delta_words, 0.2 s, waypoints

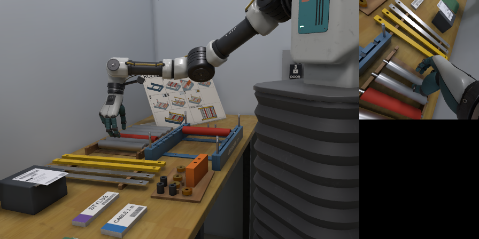R -237 294 1136, 11 96 27, -36 29 -89, 38, tips 15 20 124, 24 73 126, 6 73 125, -10 40 66, -21 39 59. Base. Camera 380, -1 22 97, 100 4 0

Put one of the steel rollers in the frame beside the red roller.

R left 2 down 33 away 2 tipaway 0 open 1t499500500i499500500r500500499l500500499 B500500500
